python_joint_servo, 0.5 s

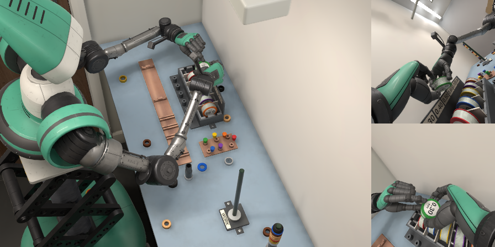R joints 50 19 -46 85 46 -44 59, 614 62 143, 1 76 -64, 100 -1 0, 52, tips 15 9 125, 24 75 125, 6 76 125, -10 43 56, -22 42 50. L joints 46 9 3 51 103 -85 -99, 612 95 155, 27 -83 -48, 0 50 -87, 21, tips 15 -22 124, 15 -72 126, 7 -43 74, -10 -40 66, -21 -39 59. Torso joints 242. Base. Camera -47 -1054 1540, 27 53 -80, 89 -46 0
right.servo_j([0.868, 0.336, -0.810, 1.478, 0.802, -0.767, 1.027])
right.gripper.move(0.052)
right.move_thumb(0.015, 0.009, 0.125)
right.move_index(0.024, 0.075, 0.125)
right.move_middle(0.006, 0.076, 0.125)
right.move_ring(-0.010, 0.043, 0.056)
right.move_little(-0.022, 0.042, 0.050)
left.servo_j([0.798, 0.149, 0.057, 0.883, 1.790, -1.492, -1.725])
left.gripper.move(0.021)
left.move_thumb(0.015, -0.022, 0.124)
left.move_index(0.015, -0.072, 0.126)
left.move_middle(0.007, -0.043, 0.074)
left.move_ring(-0.010, -0.040, 0.066)
left.move_little(-0.021, -0.039, 0.059)
torso.move(0.242)
base.move(0.000, 0.000, 0.000)

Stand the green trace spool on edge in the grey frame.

right.servo_j([0.868, 0.336, -0.810, 1.478, 0.803, -0.767, 1.026])
right.gripper.move(0.037)
right.move_thumb(0.016, 0.025, 0.123)
right.move_index(0.023, 0.069, 0.124)
right.move_middle(0.006, 0.067, 0.123)
right.move_ring(-0.010, 0.043, 0.055)
right.move_little(-0.021, 0.041, 0.051)
left.servo_j([0.802, 0.144, 0.055, 0.874, 1.787, -1.488, -1.733])
left.gripper.move(0.014)
left.move_thumb(0.015, -0.026, 0.124)
left.move_index(0.015, -0.065, 0.125)
left.move_middle(0.007, -0.044, 0.074)
left.move_ring(-0.010, -0.041, 0.065)
